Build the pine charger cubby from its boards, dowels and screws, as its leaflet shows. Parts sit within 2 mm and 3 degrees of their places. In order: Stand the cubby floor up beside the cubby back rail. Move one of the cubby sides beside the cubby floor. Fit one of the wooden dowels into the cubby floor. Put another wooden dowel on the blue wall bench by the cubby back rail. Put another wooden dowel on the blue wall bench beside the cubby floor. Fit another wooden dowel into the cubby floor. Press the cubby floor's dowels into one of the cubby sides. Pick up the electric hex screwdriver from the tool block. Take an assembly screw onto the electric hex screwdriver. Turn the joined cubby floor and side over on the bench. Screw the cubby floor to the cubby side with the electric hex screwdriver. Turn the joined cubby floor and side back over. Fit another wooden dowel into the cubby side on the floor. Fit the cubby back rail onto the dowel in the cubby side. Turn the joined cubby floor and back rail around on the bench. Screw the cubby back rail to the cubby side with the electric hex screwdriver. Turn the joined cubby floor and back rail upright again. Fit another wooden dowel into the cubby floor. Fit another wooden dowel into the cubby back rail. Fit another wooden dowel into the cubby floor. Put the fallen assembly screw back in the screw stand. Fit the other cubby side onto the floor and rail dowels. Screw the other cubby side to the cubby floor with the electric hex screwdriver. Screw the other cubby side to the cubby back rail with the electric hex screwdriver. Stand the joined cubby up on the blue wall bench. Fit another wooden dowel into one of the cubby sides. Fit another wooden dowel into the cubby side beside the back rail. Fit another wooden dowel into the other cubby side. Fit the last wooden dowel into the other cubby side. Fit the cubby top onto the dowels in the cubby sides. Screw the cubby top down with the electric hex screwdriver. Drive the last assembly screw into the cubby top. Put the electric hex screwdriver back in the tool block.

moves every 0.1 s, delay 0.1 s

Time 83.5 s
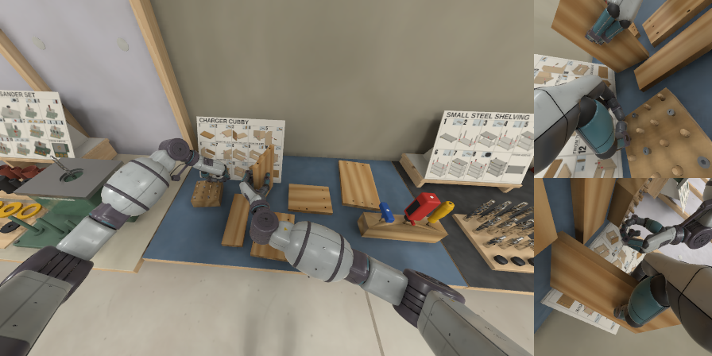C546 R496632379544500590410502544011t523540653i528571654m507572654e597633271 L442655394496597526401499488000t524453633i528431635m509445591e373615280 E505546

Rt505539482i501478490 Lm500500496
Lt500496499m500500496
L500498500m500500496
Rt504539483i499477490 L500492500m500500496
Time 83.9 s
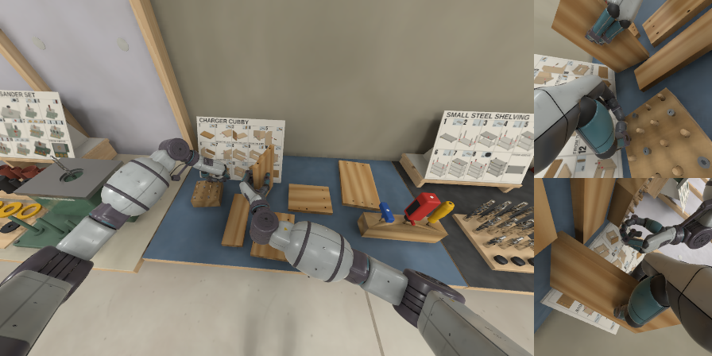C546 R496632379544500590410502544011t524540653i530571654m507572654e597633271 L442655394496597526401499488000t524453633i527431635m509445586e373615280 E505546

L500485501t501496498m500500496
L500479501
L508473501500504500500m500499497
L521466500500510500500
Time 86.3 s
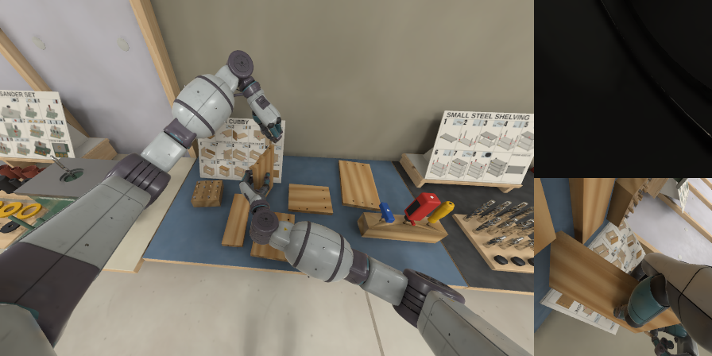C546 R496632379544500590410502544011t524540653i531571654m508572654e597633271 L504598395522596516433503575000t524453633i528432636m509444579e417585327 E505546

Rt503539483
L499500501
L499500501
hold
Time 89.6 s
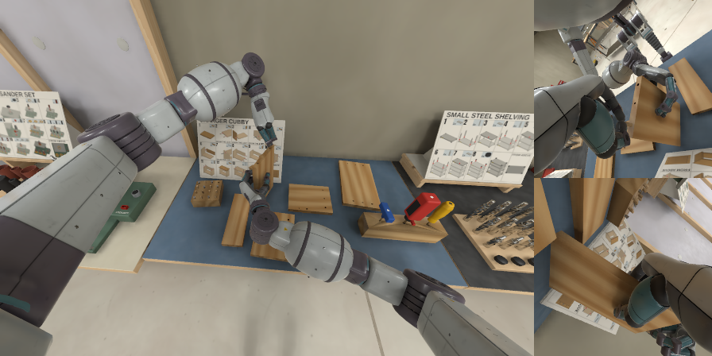C546 R496632379544500590410502544011t523540653i531571654m508572654e597633270 L502601393531595502480504598000t525453634i528432636m509444580e418561334 E505546

Rt501539483m499485492 L502502499
hold
L501502499
L501502499
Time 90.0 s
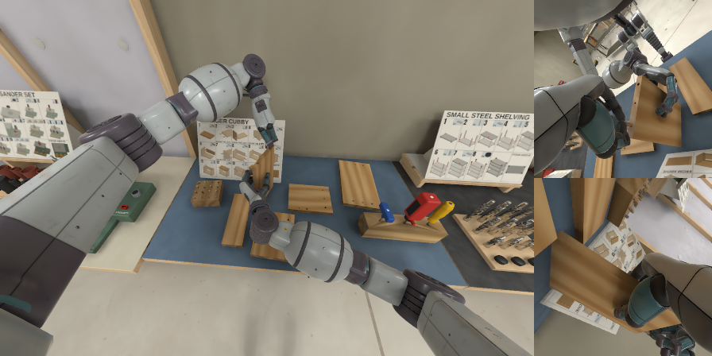C546 R496632379544500590410502544011t522540653i531571654m506572654e597633270 L503601392531595502480504598000t525453634i528432636m509444580e418561334 E505546

L502502499
Rm501484491 L501503500
L500503500
L499504501
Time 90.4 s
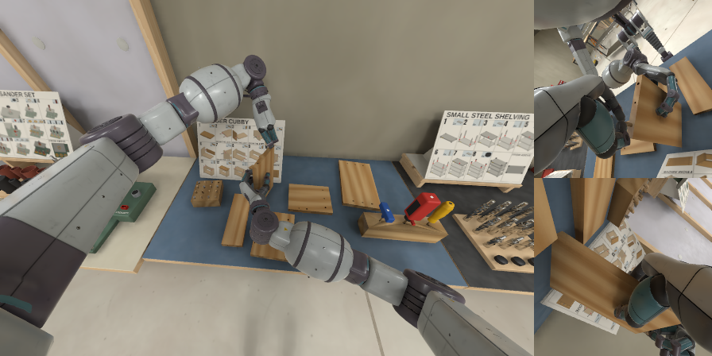C546 R497632379544500590410502544011t522540653i531571654m505571654e597633270 L503602392531595502480504598000t525453634i528432635m509444580e418562334 E505546

L500504501i501505497
L500504500t501495498
Lt501494497i501506496m500500499
Lt501493497i501507497
Lt501492496i501508496
Lt501494497i501506497
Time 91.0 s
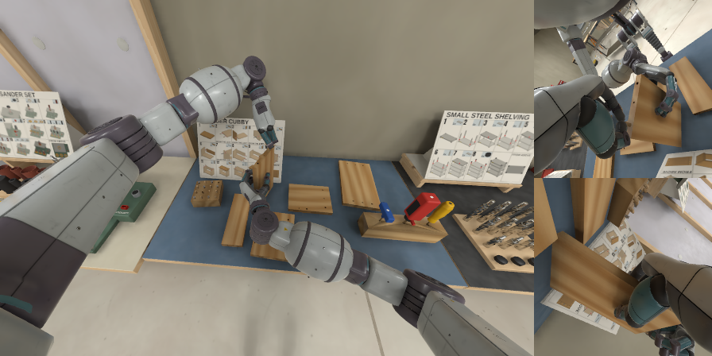C546 R497632379544500590410502544011t522540653i531571654m505571653e597633270 L503603392531595502480504598000t524453633i527432635m509444579e418562334 E505546

Lt500498499i500502499
Lt500501500i500499500
hold
Lt500501500i500498500
Lt500502500
Lt501504500i500496500
Lt501505500
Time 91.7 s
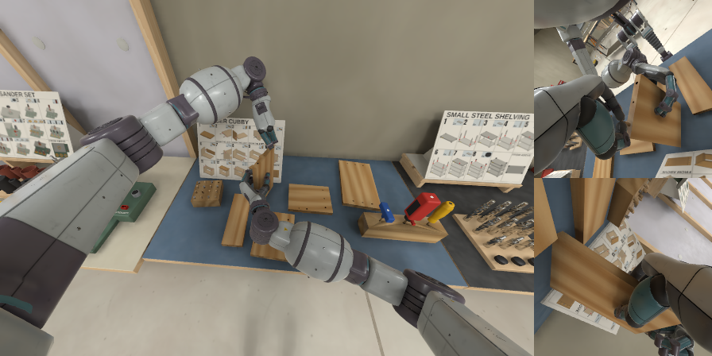C546 R496632379544500590410502544011t522540653i531571654m505571653e597633270 L503603392531595502480504598000t524455633i527430635m509444579e418563334 E505546

Lt500504500
Lt499501500i499498500m500501506
Lm500500507
L501499500499499505500m500499509
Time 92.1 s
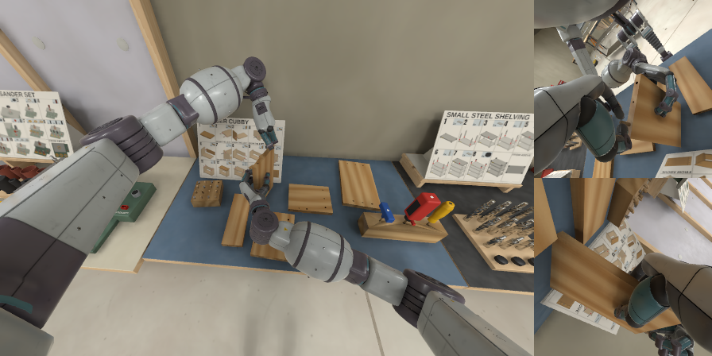C546 R496632379544500590410502544011t522540653i531571654m505572653e597633270 L503603392531595502480504598003t525459633i527427635m509445580e418563334 E505546

L502498500499499511500t500499500m500500507
L503497500499500515500m500501506e519477508
L503497500499501516500m500501505e520470508
L503496500499500516500m500500502e521469507
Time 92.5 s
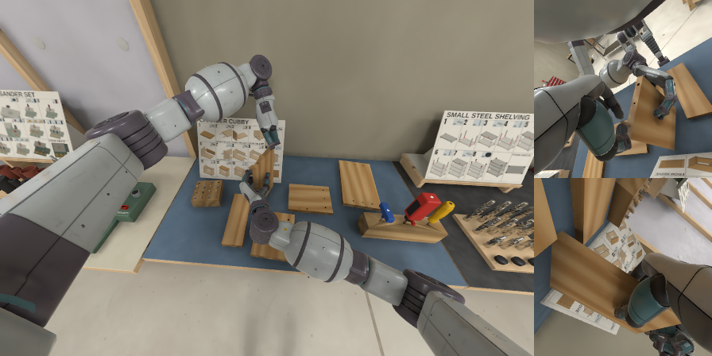C546 R496632379544500590410502544011t522540653i531571654m505572653e597633270 L503603392519598501479503598003t524458633i527426635m509445590e423558336 E505546

L501497500499500514500m500500502e521474506
L500498501500500509500
hold
L500501500500500501500
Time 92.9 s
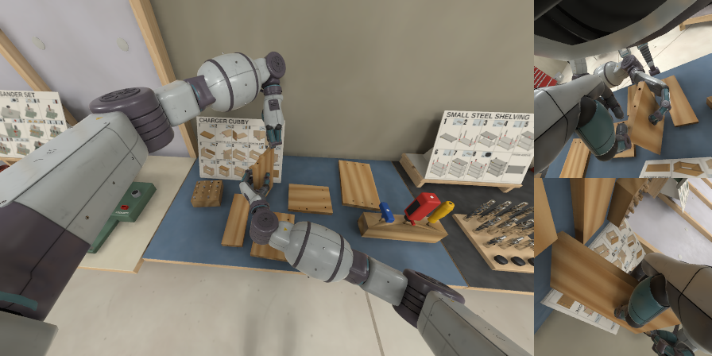C546 R496633379544500590410502544011t522540653i531571654m505572653e597633270 L503602392500600500479500598002t524458633i527425635m509446593e430548338 E505546

hold
Lt500498500i500501500
Lt500495500i501505500
hold
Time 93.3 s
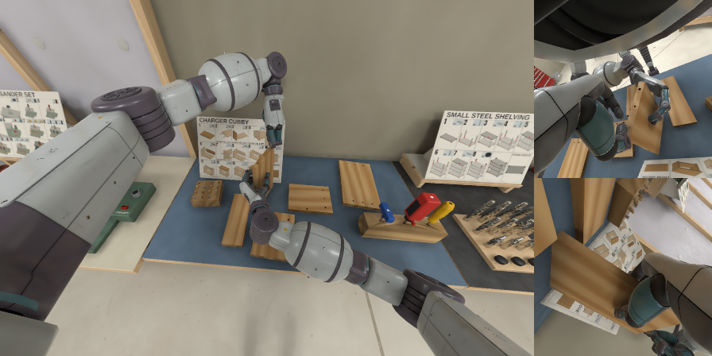C546 R496632379544500590410502544011t522540653i531571654m505572653e597633270 L503602392499600500480500598002t524458633i527426635m509446593e430548338 E505546

Lt500496500i501505500
Lt500496500i500505500
hold
Lt500499498i500501499m500500499
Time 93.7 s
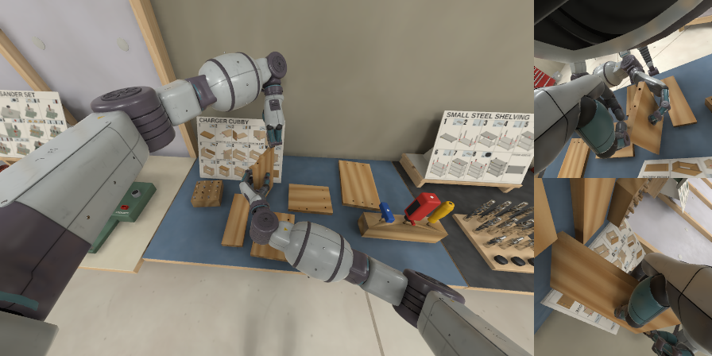C546 R496632379544500590410502544011t522540653i531571654m505572653e597633270 L503602392499600500479500598000t524453634i528432635m509446593e430548338 E505546

Rt501538483m502483491 L500504500t501492495i501506495m500500497
L500508499t503484490i503514490m500501496
L500513499t504479487i504519487m500501496
Rm500485492 L500517500i504518488m500500496
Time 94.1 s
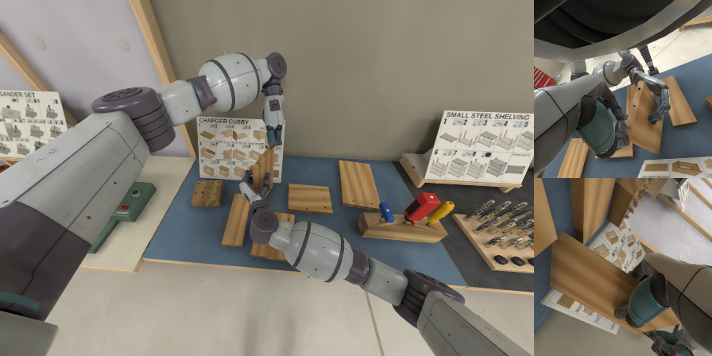C546 R496632379544500590410502544011t522540653i531571654m507571653e597633270 L503602392499600500479500598000t524453633i528433634m509446591e431549338 E505546

L500521500t503481490i503517490m500500496
L499524500t503483492i503515492m500500496e500508500
L499527501t502486493i502512493m500500496
L499529501t502486494i502512494
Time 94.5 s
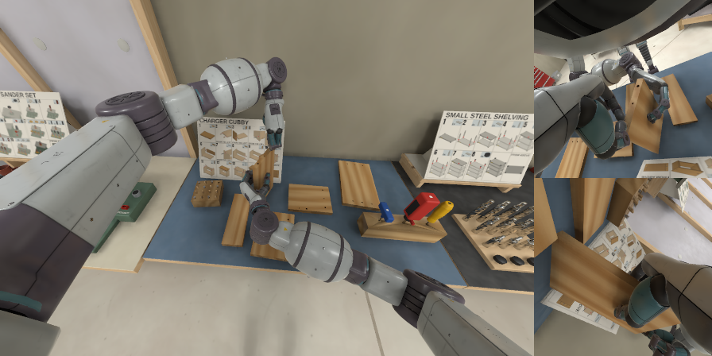C546 R497633380544500590410501544011t523540653i531571654m508572654e597634271 L504606393499600501479499598000t524453632i528433634m509446586e431550339 E505546

L499528501t502488496i502510496m500499498
L498525501t501491499i500507499m500499500
Lt501493501i501505501m500500501
Lt500496502i499502502m500500503
